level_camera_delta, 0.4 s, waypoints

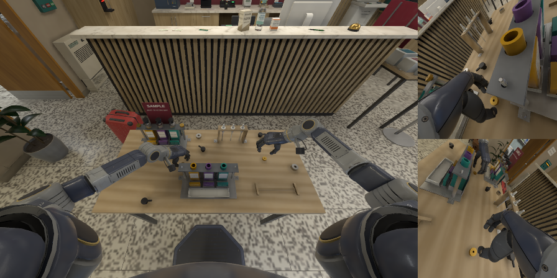R 300 618 401, -1 100 -1, -93 -1 37, 44, tips 15 17 124, 23 76 125, 6 76 125, -9 40 66, -21 39 59. L -148 683 373, 0 100 0, -71 0 -71, 44, tips 15 -17 124, 24 -76 125, 6 -76 125, -10 -40 66, -21 -39 59. Base. Head 0 52. Camera 725, 0 79 61, 100 0 0

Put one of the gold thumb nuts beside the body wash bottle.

R528566509501487499499t500500500i501500500m500500500r500500500l500500500 L500500500500500500501t500500500i500500500m500500500r500500499l500500500 B500500500
